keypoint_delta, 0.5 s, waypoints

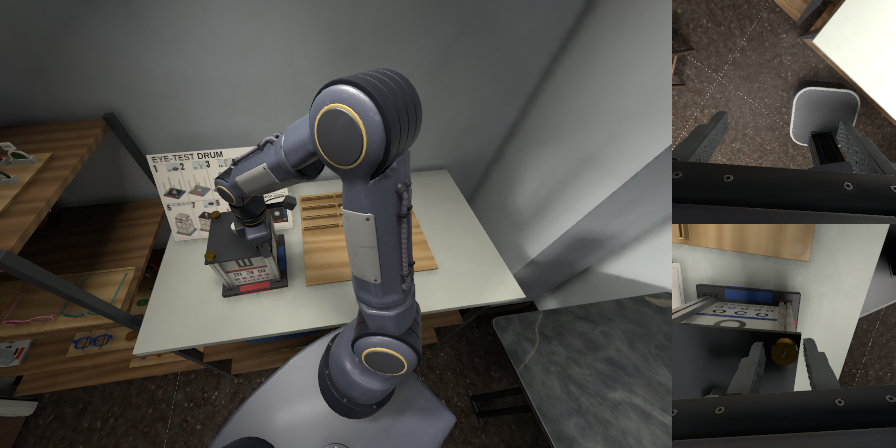R -185 559 362, 0 100 0, 35 0 -94, 38. L -548 426 37, 0 100 0, 74 0 67, 110. Base. Head -42 52. Camera 1600, 0 79 62, 100 0 0

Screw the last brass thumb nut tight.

R507467498487500538514500462 L500500500500500500500500500 B500500500
